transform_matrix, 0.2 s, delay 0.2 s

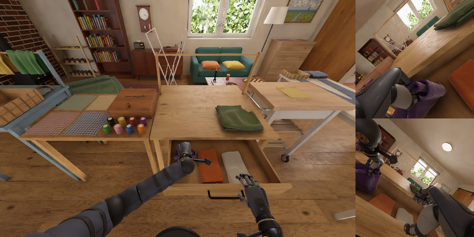R 335 -284 845, 64 0 -77, 77 0 64, 62, tips 15 8 124, 21 85 125, 4 85 125, -13 86 122, -28 88 109. L 552 -54 792, 34 0 -94, -94 0 -34, 6, tips 15 -32 126, 21 -52 126, 3 -53 125, -12 -48 122, -28 -50 109. Base. Head 0 41. Camera 134 0 1437, 75 0 -66, 0 -100 0
right matrix: 0.002 0.766 0.642 0.335 1.000 -0.001 -0.002 -0.284 -0.001 0.642 -0.766 0.845; gripper: 0.062; thumb: 0.015 0.008 0.124; index: 0.021 0.085 0.125; middle: 0.004 0.085 0.125; ring: -0.013 0.086 0.122; little: -0.028 0.088 0.109
left matrix: 0.000 -0.941 0.338 0.552 -1.000 -0.001 -0.005 -0.054 0.005 -0.338 -0.941 0.792; gripper: 0.006; thumb: 0.015 -0.032 0.126; index: 0.021 -0.052 0.126; middle: 0.003 -0.053 0.125; ring: -0.012 -0.048 0.122; little: -0.028 -0.050 0.109
base: 0.000 0.000 0.000
head: 0.000 0.722

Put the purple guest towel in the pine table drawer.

right ring: -0.013 0.085 0.121
left matrix: 0.000 -0.965 0.263 0.525 -1.000 -0.001 -0.005 -0.054 0.005 -0.263 -0.965 0.768; gripper: 0.000; thumb: 0.020 -0.074 0.105; index: 0.019 -0.029 0.115; middle: 0.005 -0.044 0.120
